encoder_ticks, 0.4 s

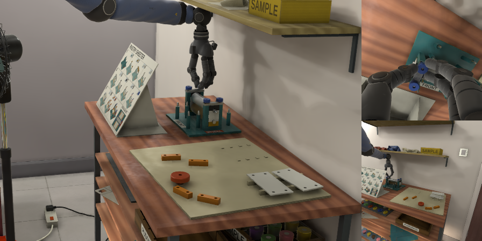R joints 54 5 7 33 66 -83 34, 988 -459 901, -2 -5 -100, -33 -94 5, 13, tips 0 -19 176, 15 16 177, -15 16 177. Torso joints 931. Base. Camera -1007 -1558 1464, 82 49 -30, 52 -85 4
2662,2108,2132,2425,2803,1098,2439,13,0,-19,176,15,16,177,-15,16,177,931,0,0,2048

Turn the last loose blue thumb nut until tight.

2648,2116,2100,2456,2793,1063,2360,17,0,-22,176,15,19,177,-15,19,177,932,0,0,2048
